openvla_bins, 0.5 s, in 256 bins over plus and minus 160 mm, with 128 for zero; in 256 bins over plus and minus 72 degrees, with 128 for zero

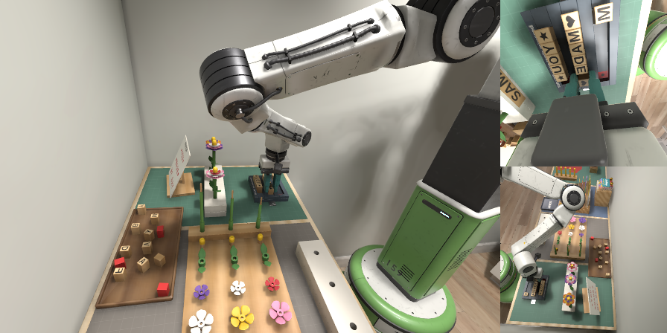R 73 75 824, -8 87 49, 98 -1 18, 21. Base. Camera 508, 8 -87 -49

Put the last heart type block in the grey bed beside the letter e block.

129 131 124 128 128 128 68 128 128 128
